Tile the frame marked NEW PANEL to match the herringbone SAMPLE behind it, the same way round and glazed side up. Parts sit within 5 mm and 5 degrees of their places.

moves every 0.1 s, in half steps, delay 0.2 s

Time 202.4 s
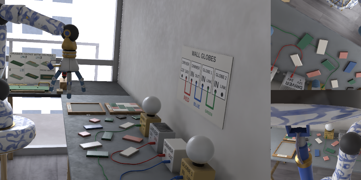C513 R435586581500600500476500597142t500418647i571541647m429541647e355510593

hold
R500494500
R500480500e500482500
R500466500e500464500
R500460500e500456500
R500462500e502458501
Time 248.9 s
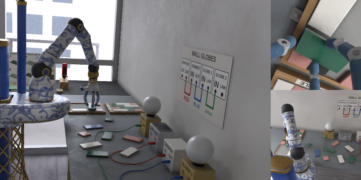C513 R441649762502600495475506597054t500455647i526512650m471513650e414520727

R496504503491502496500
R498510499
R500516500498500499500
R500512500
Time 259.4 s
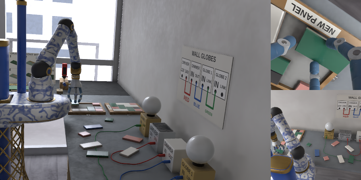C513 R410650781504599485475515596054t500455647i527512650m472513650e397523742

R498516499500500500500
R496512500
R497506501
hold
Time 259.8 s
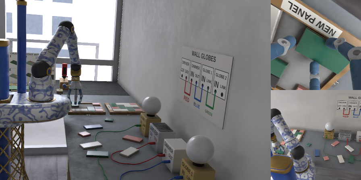C513 R409654781504599484475516595054t500455647i527512650m472513650e397525745

hold
R500500500i491499498m509499498
Ri497500499m503500499
Rt500499500i501500500m499500500
Rt500498500i501501500m499501500
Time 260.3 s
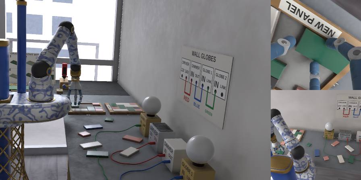C513 R409654781504599484475516595054t500455647i527512650m472513650e397526745

Rt500497500i502501500m498501500
Rt500494500i505504498m495504498
Rt500490500i511508497m489509497
Rt500492500i512509497m489509497
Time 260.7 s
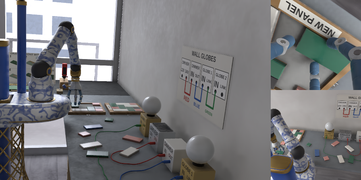C513 R409654781504599484475516595060t500451647i529514650m470514650e397526745

Rt500497500i508507498m493506498
R500498500t500502500
R503490499t500504500m500501500
R507480495500502500500t500504500i499500500
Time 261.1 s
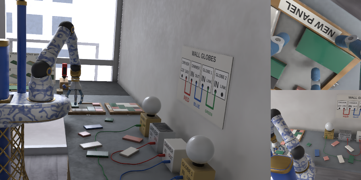C513 R409654781504599484475516595081t500445647i540522647m460522647e397526745

R520470481500506500500t500504500i499500500
R534462466500508500500t500504500
R555462446500512500500t500505500
R568470428500518500500t500505500
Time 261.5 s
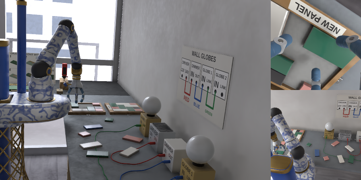C513 R413648777504599485479516596078t500450647i539523647m461523647e398521739

R581482410500522500500
R587492398500526500500
R586498391500526500500
R581500388500526500500
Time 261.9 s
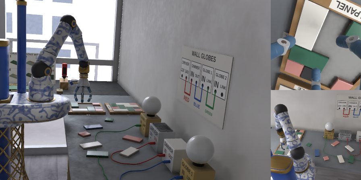C513 R430643758501599485494515599075t500455647i539523647m461523647e404515727

R575500387500526500500
R568498386500528500500
R561498383501528498500e522494455
R555500382501526498500
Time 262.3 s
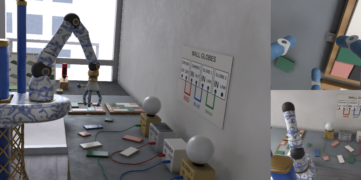C513 R444644736498599486511514598075t500455647i539523647m461523647e410513719

R547500380498526499500
R543498379498526499500
R538498376501526498500
R532500373501526498500
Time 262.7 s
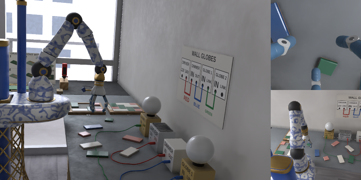C513 R455643710496599487531513594075t500455647i539523647m461523647e415512708

R526500373498526499500
R520500372498526499500
R512500370500528500500
R506500368501528498500
